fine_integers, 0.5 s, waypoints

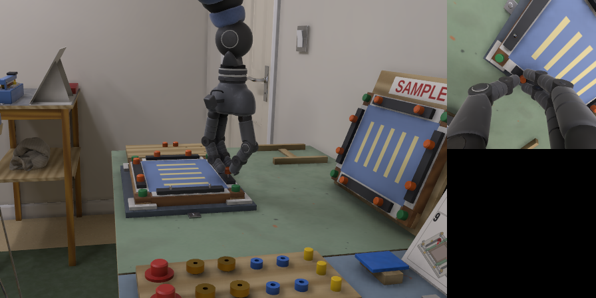R 766 -125 73, 0 0 -100, -75 66 0, 3, tips 0 -14 177, 15 12 178, -15 10 178. Base. Camera 721 -1117 339, 3 97 -23, 100 -2 3
76649,-12480,7336,12885,-28623,26,334,0,-1438,17652,1517,1246,17796,-1517,1046,17753,0,0,0

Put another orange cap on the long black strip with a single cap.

76660,-12463,6731,12885,-28630,33,0,0,-1204,17607,1517,1070,17743,-1517,857,17672,-2,1,1
